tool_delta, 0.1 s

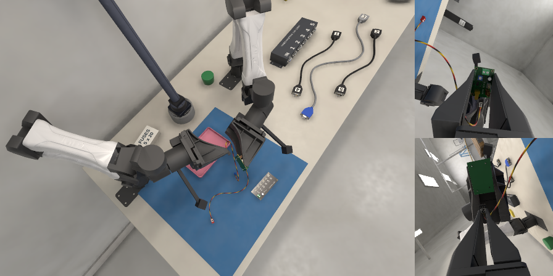R -34 514 204, 85 17 50, -27 95 14, 7. L 23 540 179, -55 -5 -84, 29 -95 -14, 29. Camera 701, -13 89 43, 99 15 0

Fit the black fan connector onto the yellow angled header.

R500500500501500500496 L500500500500500500496
